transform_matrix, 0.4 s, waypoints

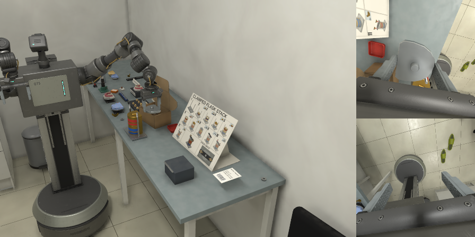R 342 -181 350, 0 0 -100, 0 -100 0, 110. L 533 488 231, 0 0 -100, 0 -100 0, 77. Base. Camera 2098 -134 1039, -79 40 -46, 45 89 -1
right matrix: 1.000 0.000 0.001 0.342 0.000 -1.000 0.002 -0.181 0.001 -0.002 -1.000 0.350; gripper: 0.110
left matrix: 1.000 0.004 -0.003 0.533 0.004 -1.000 0.000 0.488 -0.003 0.000 -1.000 0.231; gripper: 0.077
base: 0.000 0.000 0.000

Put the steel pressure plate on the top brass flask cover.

right matrix: 1.000 -0.001 0.001 0.342 -0.001 -1.000 0.002 -0.181 0.001 -0.002 -1.000 0.350
left matrix: 1.000 0.006 -0.002 0.532 0.006 -1.000 0.002 0.487 -0.002 -0.002 -1.000 0.232; gripper: 0.061
base: -0.105 0.000 0.000
